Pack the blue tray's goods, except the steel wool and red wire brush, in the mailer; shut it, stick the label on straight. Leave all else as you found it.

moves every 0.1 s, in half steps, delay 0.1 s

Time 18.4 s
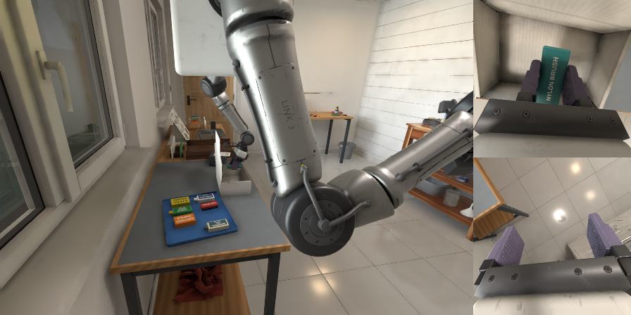C520 R612550367520579558597489480094e530549324 L498623540459591492481500598034e473512539

L501500498500500500497
L498506499500500500497
L492542497500500500497
L486582495500500500497
L486602493
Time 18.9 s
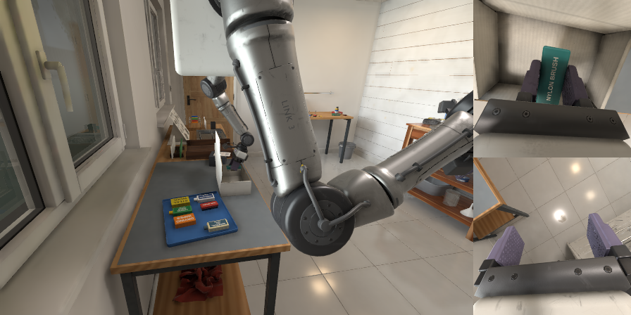C520 R612550368520579558597489480094e530549324 L497626540459591492481500598034e473515537

L491598496
L497570501
L500540500
L499516502
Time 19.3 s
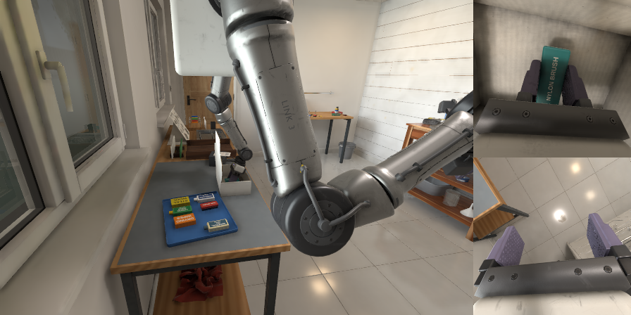C520 R612550367521579558597489480094e530549324 L495645539459591491481501598034e480531524

hold
hold
L500500500500500500528
hold
hold
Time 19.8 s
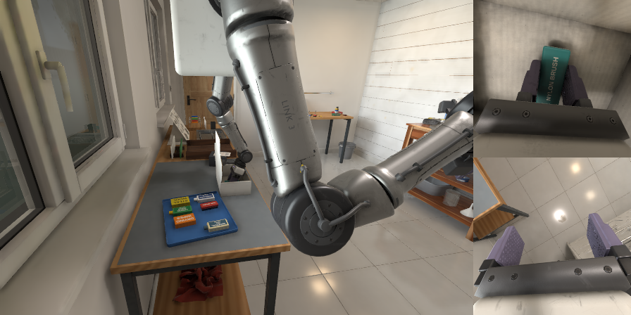C520 R612550368520579558597489480094e530549324 L495647539459591492481500598034e482533523

hold
hold
hold
hold
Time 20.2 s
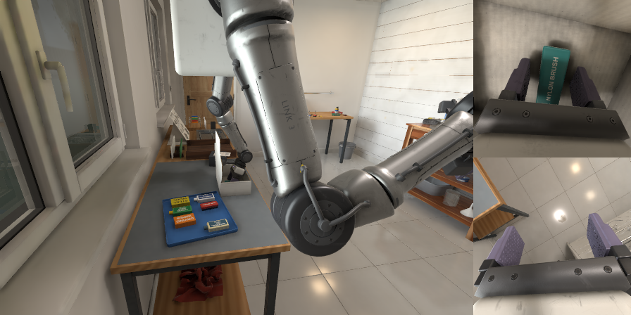C520 R612550368520579558597489480094e530549324 L495647539459591492481500598062e482533523

hold
L500496500
L502468501
L506434499
L516410487
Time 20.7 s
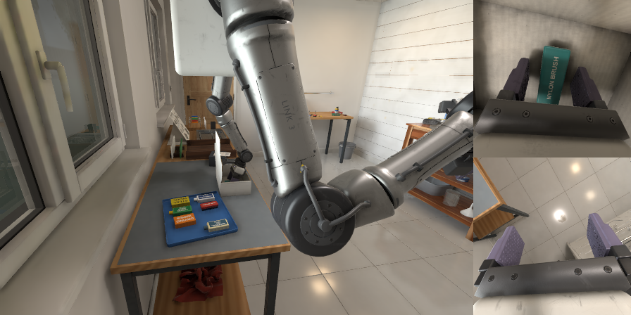C520 R612550367521579558597489480094e530549324 L495645539459591492481500598062e480531525

L528410466
L535426434
L535448410500498500500
L530466392499496502500
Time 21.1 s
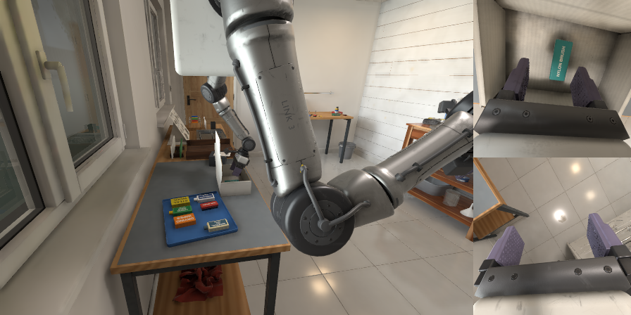C520 R612550368520579558597489480094e530549324 L500628533459591492481500598062e473518535

L524478388499496502500
L512486387500496500500
L500490386
L486492386498496499500
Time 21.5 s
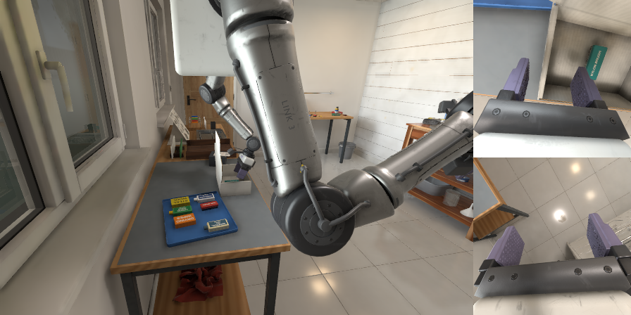C520 R612550368521579558597489480094e530549324 L505622510459591492479499598062e472520532

L475494388
L458500396499496502500
L444504401
L432506412500496500500
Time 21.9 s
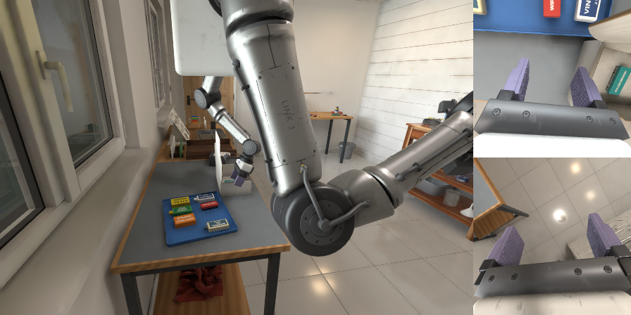C520 R612550368520579558597489480094e530549324 L500621487459591490476500597062e466526524

L418508422500496500500
L407512441500496500500
L397514456
L392514474500496500500
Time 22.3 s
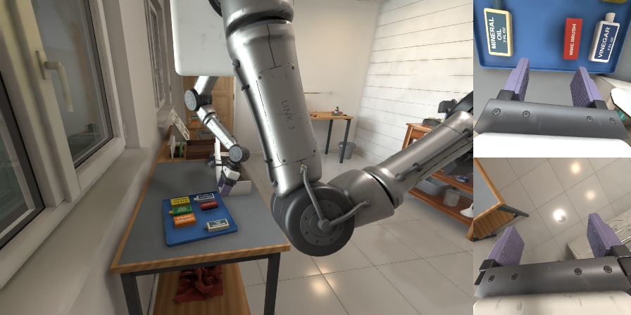C520 R612550367520579558597489480094e530549324 L484623470459591489474500597062e456527515

L388514486
L387514495500496500500
L388518503
L395530508500496500500
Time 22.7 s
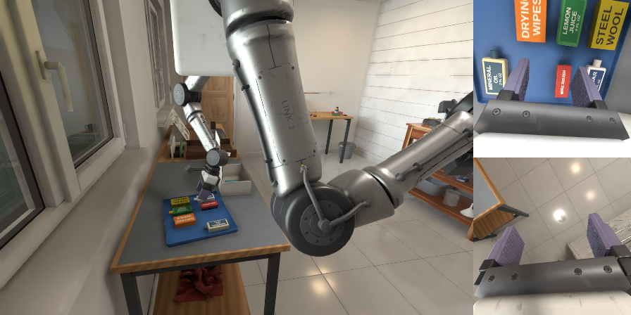C520 R612550367520579558597489480094e530549324 L461626466459591488471500596062e445522512

L408540510
L445528506
L479510502
hold
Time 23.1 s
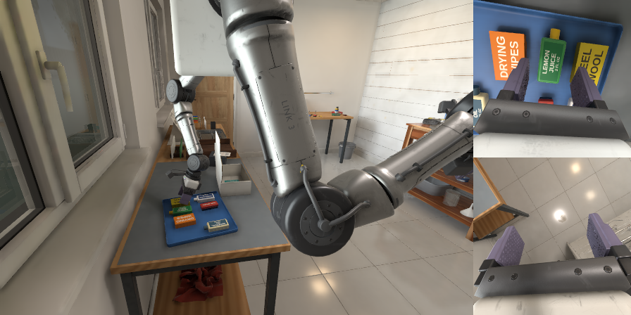C520 R611550367520579558597489480094e530549324 L442632467460591487470500595062e440519508

hold
L492540497500498500500
L486578495
L487578494
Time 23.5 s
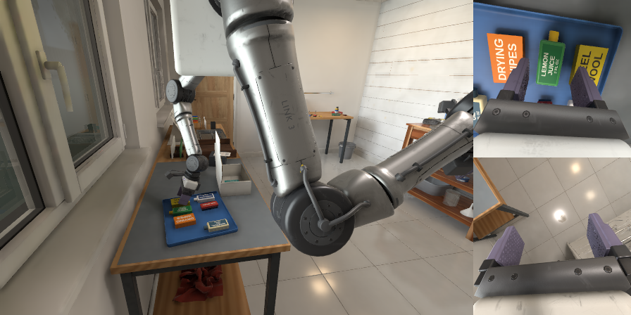C520 R612550368520579558597489480094e530549324 L441635468460591487469500595062e440521506

L492552497
L494524501
hold
hold
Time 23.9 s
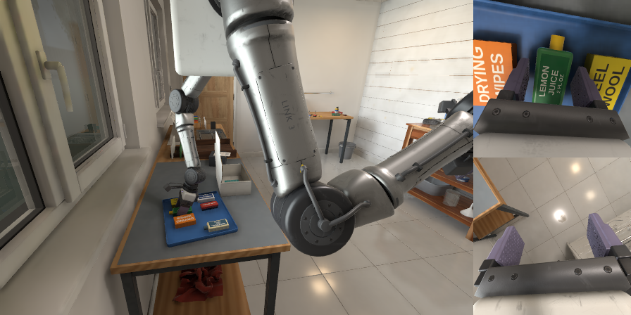C520 R612550368521579558597489480094e530549324 L439647467460591487469500595062e444529499

hold
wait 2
L500500500500498500481
hold
L499500502500500500500
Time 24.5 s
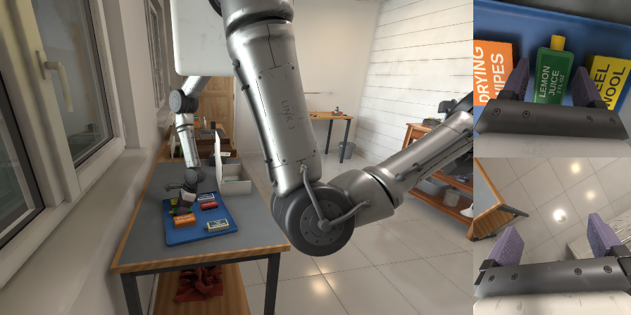C520 R612550368520579558597489480094e530549324 L439647467460591487468500595062e444529499

hold
L500500500
hold
hold
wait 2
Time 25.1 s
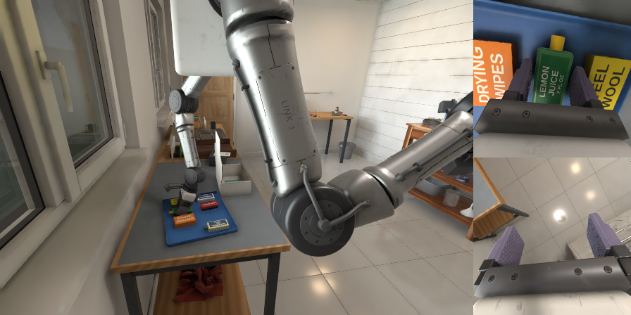C520 R612550368520579558597489480094e530549324 L439647467460591487469500595049e444529499

hold
L507482500
L519452501
L537428499
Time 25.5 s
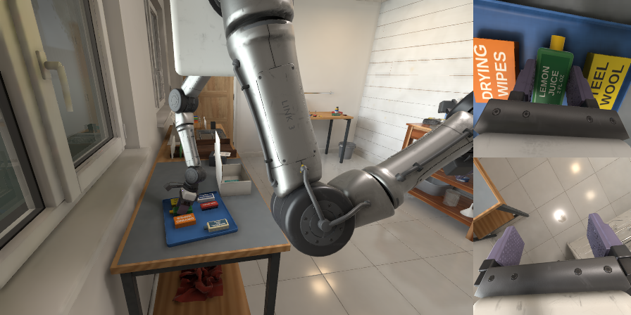C520 R612550367521579558597489480094e530549324 L440645467460591487468500595046e444528500

L561420496
L583426492500502500500
L598438492500504500500
L604450496
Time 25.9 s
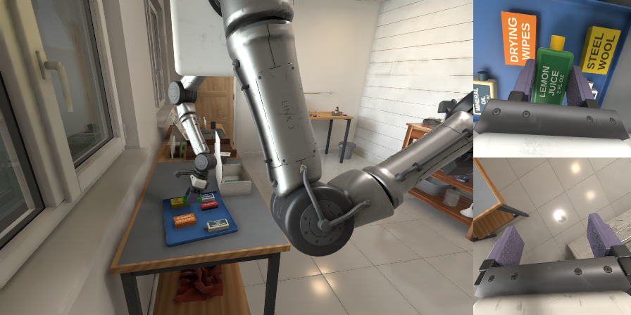C520 R612550368521579558597489480094e530549324 L454629466460591488469499595046e442521508

L610460505500504500500
L611470515
L611478523498504499500
L609486536
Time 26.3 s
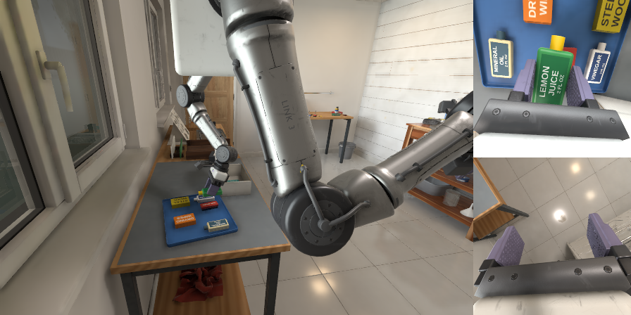C520 R612550367521579558597489480094e530549324 L477621468460591489472500596046e449524513

L604492547500504500500
L596496561
L587498574500502500500
L570500589500504500500
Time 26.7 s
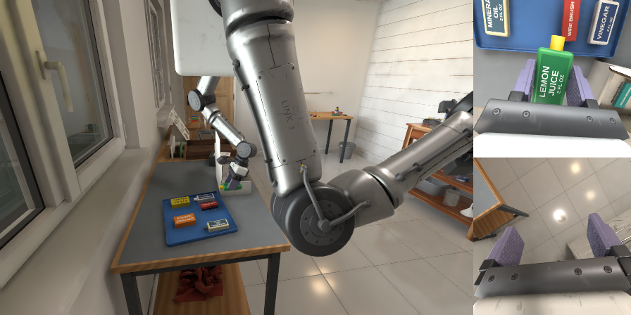C520 R612550367521579558597489480094e530549324 L498619478459591489474500597046e461528519

L549502602
L527502609500504500500
L510502613
L497502614500502500500
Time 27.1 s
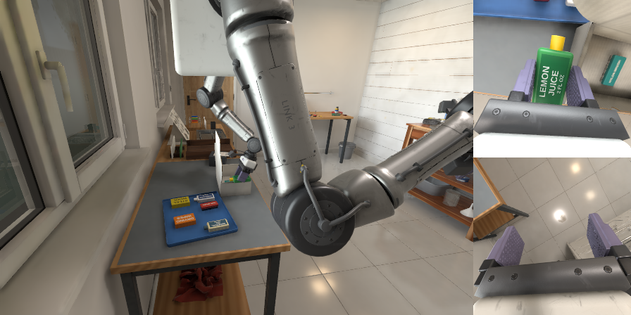C520 R612550368521579558597489480094e530549324 L507620500459591490477500597046e470524528

L488502616500504500500
L484502615
L482502614500504500500
L480502615
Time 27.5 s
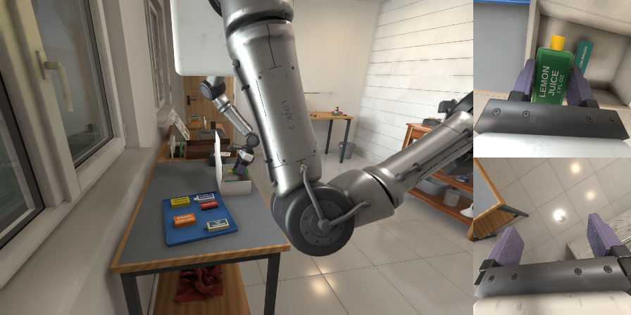C520 R612550368520579558597489480094e530549324 L504620527459591491479501598046e472514537

L478502613503504499500
L471508609
L463516603500502500500
L465516576500502500500
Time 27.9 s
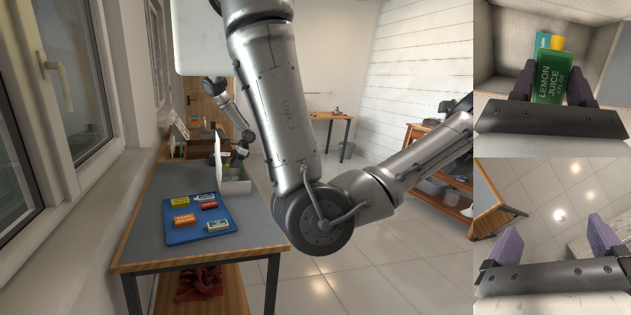C520 R612550368520579558597489480094e530549324 L497622550459591492481500598046e474512540

L481508535
L495502507
hold
hold
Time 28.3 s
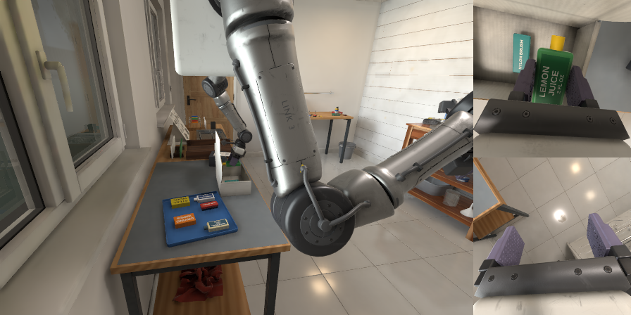C520 R612550367521579558597489480094e530549324 L495623555459591492481500598046e475512539

L493542500
L485584497
L484604491
L491596496
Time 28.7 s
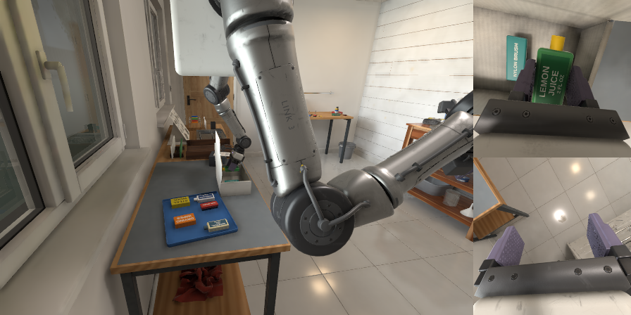C520 R612550367520579558597489480094e530549324 L493634554459591492481500598046e477520534

L497570501
L501540498
L500516500
hold
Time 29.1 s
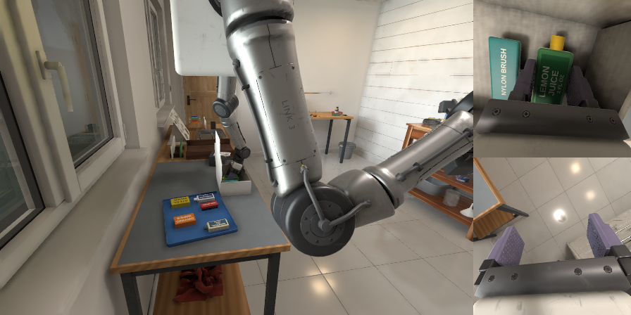C520 R612550367521579558597489480094e530549324 L492647554459591492481500598046e489534523

hold
hold
L500500500500500500515
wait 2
L502500501
hold
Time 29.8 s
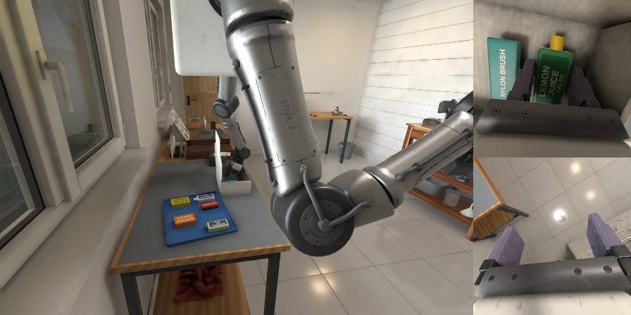C520 R612550368520579558597489480094e530549324 L492647554459591492481500598057e489535522

hold
L500484500
L502452501
L507424497
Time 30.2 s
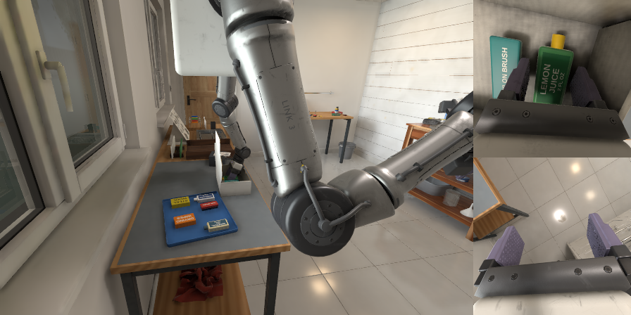C520 R612550367521579558597489480094e530549324 L492645554459591492481500598061e488534523

L521412480
L531420451
L535440424497498501500
L534462404499496502500
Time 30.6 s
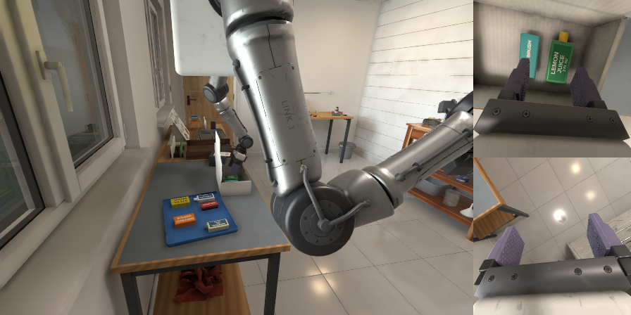C520 R612550368520579558597489480094e530549324 L497628548459591493482499598061e476519535

L532478393
L526484392500496500500
L517488390498496499500
L511488391498496499500
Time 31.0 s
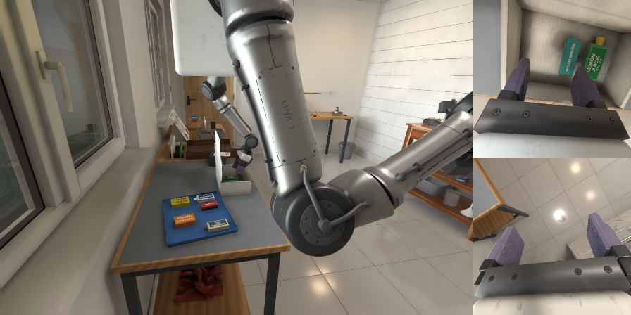C520 R612550367521579558597489480094e530549324 L503623526459591492479499598061e473516536

L504490391499496502500
L497490391499496502500
L488494390498496499500
L480498392498496499500
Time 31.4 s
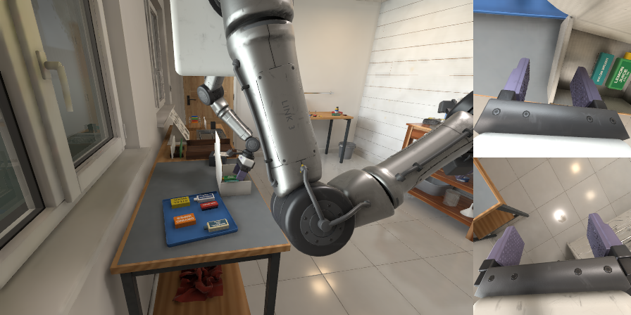C520 R612550368521579558597489480094e530549324 L504621503459591490476500597061e470521531

L473502394500496500500
L470508395500496500500
L465512396
L461514398499496502500
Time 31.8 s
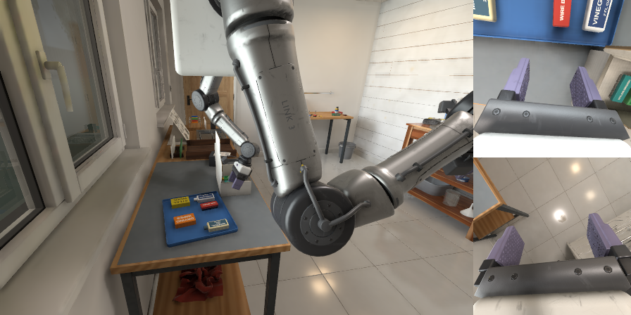C520 R612550368521579558597489480094e530549324 L498622481460591489474500596061e465527522

L461514398
L461516398500496500500
L461516398
L463524402500496500500
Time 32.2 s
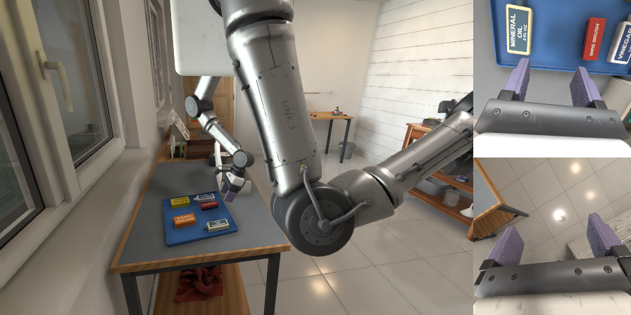C520 R612550368520579558597489480094e530549324 L490625460459591488471500596061e459534509

L469538408
L478538429
L489520463498498499500
hold
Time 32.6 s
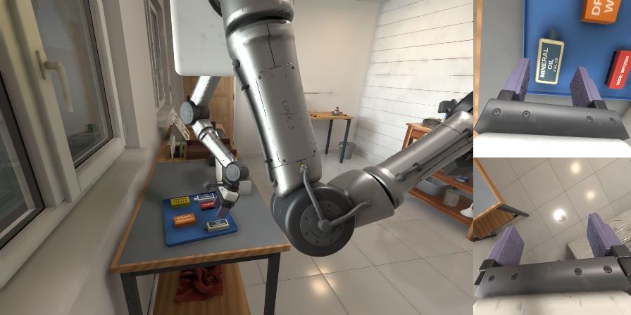C520 R612550367520579558597489480094e530549324 L485632442460591487470500595061e457540494

hold
L500500500
L497520498
L489558498
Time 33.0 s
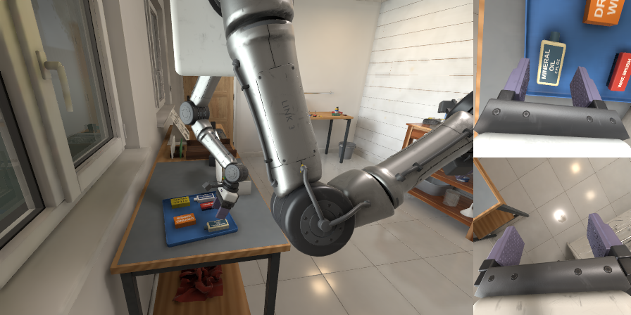C520 R612550367521579558597489480094e530549324 L484633442460591487469500595061e457540493

L487578498
L489566498
L494540498
L497516501
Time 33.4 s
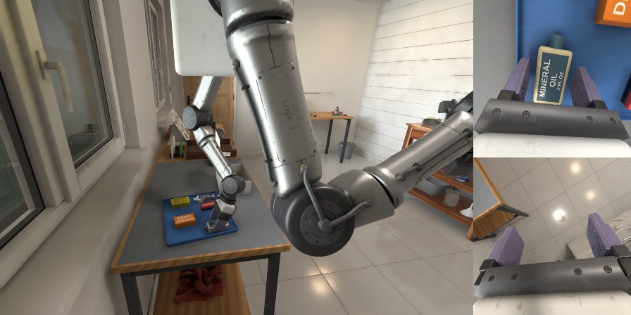C520 R612550367521579558597489480094e530549324 L482646442460591487469500595061e461544488

hold
hold
hold
L500500500502500501482
hold
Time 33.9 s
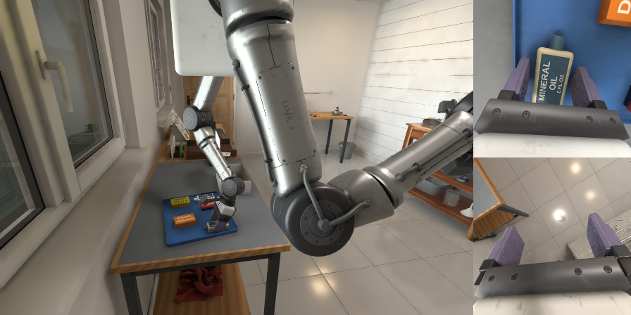C520 R612550368520579558597489480094e530549324 L482647442460591487469500595061e461545487

hold
hold
hold
hold
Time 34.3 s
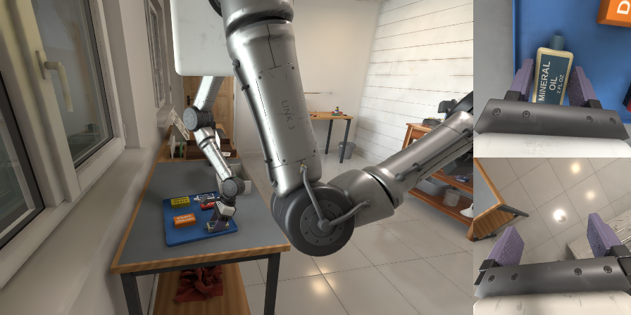C520 R612550368520579558597489480094e530549324 L482647442460591487469500595047e462545487

L502496501
L505472506
L513444516
L521430541
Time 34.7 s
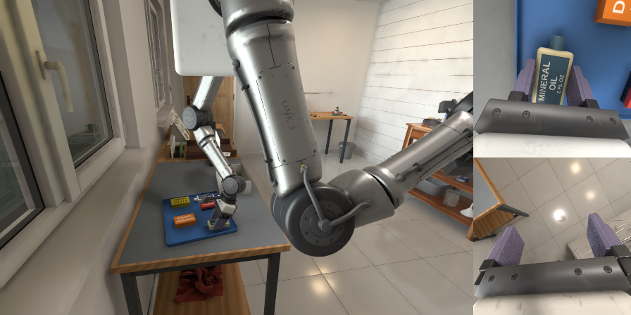C520 R612550367521579558597489480094e530549324 L483643443460591487469500595046e461544488

L528432565500502500500e497468575
L537446584500504500500
L543460593500506500500
L549470594500506500500
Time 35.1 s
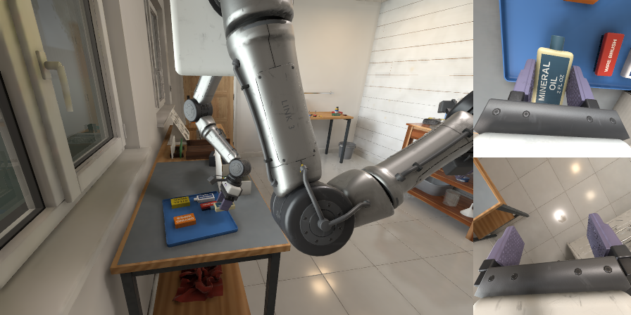C520 R612550368520579558597489480094e530549324 L489631457460591488471500596046e459538502

L555474593500504500500
L556478595500504500500
L551480596500506500500
L540484600
